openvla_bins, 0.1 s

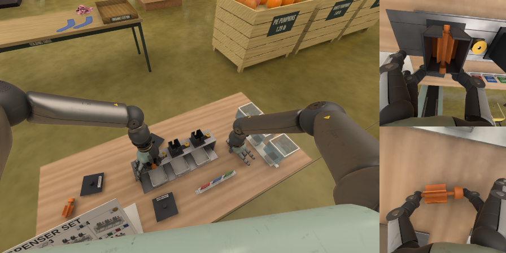R 280 139 941, 25 38 89, 68 59 -44, 81, tips 0 -53 145, 23 99 132, 0 46 147, -23 101 130. L -169 183 737, 6 69 72, 89 -37 28, 19, tips 0 18 145, 23 -78 145, 0 -18 146, -23 -78 145. Base. Camera 864, 0 -60 -80

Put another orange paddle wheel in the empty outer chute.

128 128 128 128 128 128 131 128 128 128 128 126 129 128 128 128 128 127 129 128 128 128 128 128 128 8 128 128 128 128 128 128 128 128 128 128 128 128 128 128 128
